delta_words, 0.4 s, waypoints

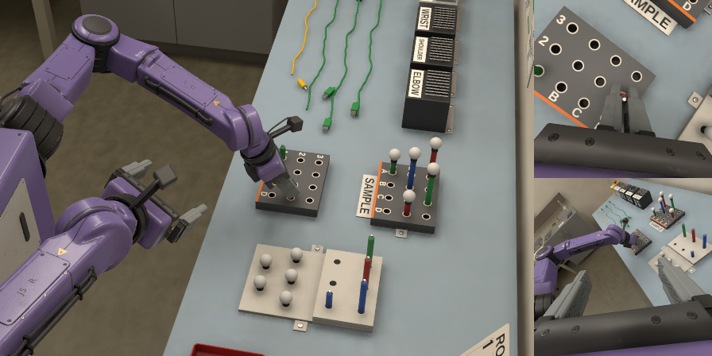R -144 852 891, 34 44 83, 78 37 -51, 94. L 43 1211 1277, 46 88 13, 26 0 -96, 11. Camera 1264, 0 68 73, 100 0 0

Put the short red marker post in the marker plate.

R right 0 L left 1 down 6 tipaway 0 close 11
